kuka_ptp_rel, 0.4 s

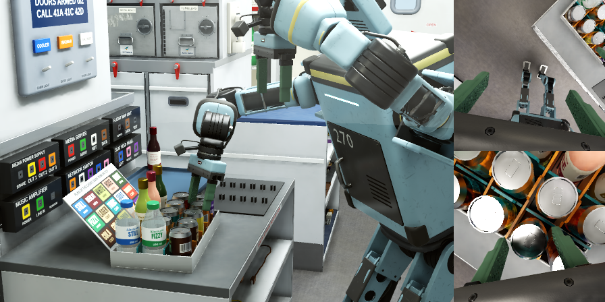R joints 93 43 -82 117 -116 83 58, 471 -158 96, 25 8 -97, 26 -97 -1, 62. L joints 135 35 -72 101 118 -115 76, 401 163 435, 0 0 -100, 0 -100 0, 110. Torso joints 455. Base. Camera 916 1370 639, -31 -92 -25, -95 32 0

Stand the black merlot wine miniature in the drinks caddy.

R: PTP_REL {A1 2.93, A2 7.21, A3 4.49, A4 3.87, A5 5.18, A6 3.26, A7 -0.28}
L: PTP_REL {A1 0.04, A2 -0.15, A3 -0.03, A4 -0.07, A5 0.00, A6 0.00, A7 0.07}
